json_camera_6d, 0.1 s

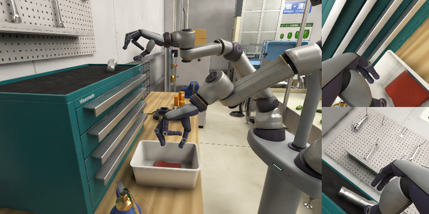R -127 -236 786, -75 64 16, -65 -69 -31, 44, tips 16 21 137, 25 82 138, 5 82 138, -11 30 85. L 39 124 639, -14 99 7, 98 15 -12, 46, tips 16 -20 136, 25 -83 137, 6 -82 138, -11 -30 88. Camera 464, -1 -94 -33
{"right": {"position": [-0.127, -0.236, 0.786], "rotation": [0.090, 0.338, -0.937, -0.655, -0.689, -0.311], "gripper": 0.044, "thumb": [0.016, 0.021, 0.137], "index": [0.025, 0.082, 0.138], "middle": [0.005, 0.082, 0.138], "ring": [-0.011, 0.030, 0.085]}, "left": {"position": [0.039, 0.124, 0.639], "rotation": [0.130, -0.055, 0.990, 0.981, 0.152, -0.121], "gripper": 0.046, "thumb": [0.016, -0.020, 0.136], "index": [0.025, -0.083, 0.137], "middle": [0.006, -0.082, 0.138], "ring": [-0.011, -0.030, 0.088]}}

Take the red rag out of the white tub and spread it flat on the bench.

{"right": {"position": [-0.080, -0.226, 0.782], "rotation": [0.117, 0.341, -0.933, -0.730, -0.607, -0.314], "gripper": 0.045, "thumb": [0.017, 0.021, 0.137], "index": [0.025, 0.082, 0.138], "middle": [0.005, 0.082, 0.138], "ring": [-0.011, 0.030, 0.088]}, "left": {"position": [0.039, 0.124, 0.639], "rotation": [0.130, -0.054, 0.990, 0.981, 0.153, -0.120], "gripper": 0.046, "thumb": [0.017, -0.020, 0.137], "index": [0.026, -0.083, 0.137], "middle": [0.005, -0.082, 0.138], "ring": [-0.011, -0.030, 0.089]}}
